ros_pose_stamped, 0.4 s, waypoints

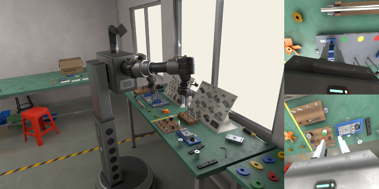R 364 -432 217, 0 0 -100, -17 -98 0, 41. L 420 78 72, 2 -1 -100, 43 90 0, 17. Base. Camera -528 -1410 810, 46 81 -36, 86 -51 -7
right_pose: {position: {x: 0.3641, y: -0.4323, z: 0.2168}, orientation: {x: -0.996, y: 0.087, z: 0.001, w: 0.000}}
right_gripper: {position: 0.0409}
left_pose: {position: {x: 0.4202, y: 0.0777, z: 0.0721}, orientation: {x: 0.223, y: 0.975, z: -0.001, w: 0.011}}
left_gripper: {position: 0.0166}
base: {forward: 0.0000, left: 0.0000, turn_left: 0.000}

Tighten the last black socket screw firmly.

right_pose: {position: {x: 0.3648, y: -0.4315, z: 0.2165}, orientation: {x: -0.996, y: 0.087, z: 0.001, w: -0.001}}
left_pose: {position: {x: 0.4202, y: 0.0777, z: 0.0461}, orientation: {x: 0.226, y: 0.974, z: -0.001, w: 0.010}}
left_gripper: {position: 0.0000}
base: {forward: 0.0003, left: 0.0000, turn_left: 0.000}
